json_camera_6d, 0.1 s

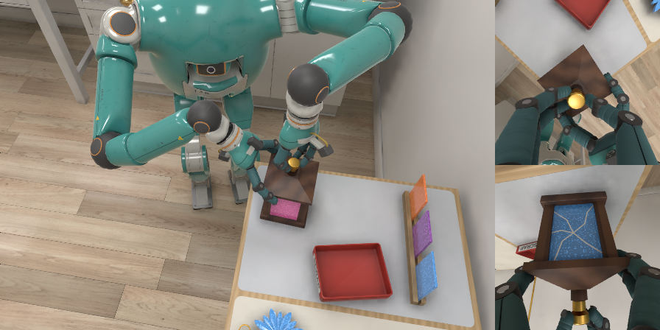R 72 26 935, 69 54 48, 24 -80 54, 110, tips 0 -65 145, 12 60 146, -12 64 147. L 102 -5 872, -1 57 82, -80 49 -35, 19, tips 0 18 145, 12 -17 146, -12 -18 146. Base. Camera 1691, 1 -56 -83
{"right": {"position": [0.072, 0.026, 0.935], "rotation": [-0.680, 0.259, 0.685, 0.242, -0.803, 0.544], "gripper": 0.110, "thumb": [0.000, -0.065, 0.145], "index": [0.012, 0.060, 0.146], "middle": [-0.012, 0.064, 0.147]}, "left": {"position": [0.102, -0.005, 0.872], "rotation": [0.602, 0.659, -0.451, -0.798, 0.490, -0.351], "gripper": 0.019, "thumb": [0.000, 0.018, 0.145], "index": [0.012, -0.017, 0.146], "middle": [-0.012, -0.018, 0.146]}, "base": [0.000, 0.000, 0.000]}

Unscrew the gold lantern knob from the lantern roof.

{"right": {"position": [0.072, 0.026, 0.935], "rotation": [-0.680, 0.262, 0.685, 0.242, -0.801, 0.547], "gripper": 0.095, "thumb": [0.000, -0.031, 0.147], "index": [0.012, 0.037, 0.149], "middle": [-0.012, 0.034, 0.149]}, "left": {"position": [0.103, -0.005, 0.871], "rotation": [0.919, 0.331, -0.216, -0.395, 0.754, -0.525], "gripper": 0.004, "thumb": [0.000, 0.008, 0.141], "index": [0.012, -0.008, 0.143], "middle": [-0.012, -0.009, 0.143]}, "base": [0.000, 0.000, 0.000]}
